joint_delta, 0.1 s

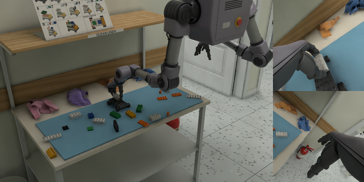R joints -26 19 140 9 -75 14, 330 -310 237, 0 0 -100, 100 0 0, 96, tips 15 -12 123, 26 105 124, 5 106 125, -16 106 122, -40 102 103. L joints 1 2 87 4 -51 0, 485 283 63, -1 -3 -100, -100 0 1, 57, tips 15 -11 125, 24 -83 126, 5 -83 125, -12 -43 56, -27 -36 54. Torso joints 603. Base. Camera -948 1187 935, 72 -53 -44, -60 -80 -1

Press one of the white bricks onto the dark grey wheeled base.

L500500498500501500485t504462491i498521497m500520495r500500500l500500500 B500500500
